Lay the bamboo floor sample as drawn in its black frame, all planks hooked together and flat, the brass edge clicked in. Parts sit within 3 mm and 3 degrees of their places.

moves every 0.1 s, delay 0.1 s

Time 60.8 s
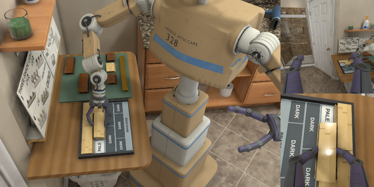C545 R451772468495590457401490489048t500467646i500531646e443683546 L573665377400507502501498600126t500575646i500426647e657692418

hold
Rt500499500
Ri500505500
Ri500505500
R499499502i500506501
R497499502
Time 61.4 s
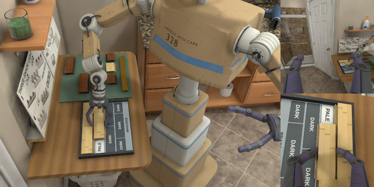C545 R451772468496590457401490488053t500465646i500535646e443683546 L573665377400507502501498600126t500575646i500426647e657692418

R493499501
R491499501
R494499501
hold
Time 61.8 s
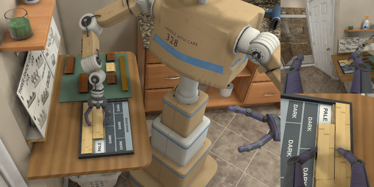C545 R449772467496590457401490488055t500465646i500537647e442683546 L573665377400507502501498600126t500575646i500426647e657692418

R499500502
hold
hold
R500491502t500498500i500504500
R501482505
